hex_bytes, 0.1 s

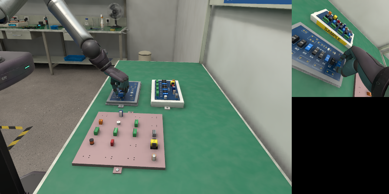R -112 390 820, 0 100 0, 100 0 -6, 10, tips 15 30 124, 15 64 125, 6 45 63, -10 43 56, -22 41 51. Base. Camera 422, 1 45 89, 100 -2 0

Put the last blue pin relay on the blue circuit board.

80480C80C800800800FFF800800800800800800800800800800800800800800800800800800
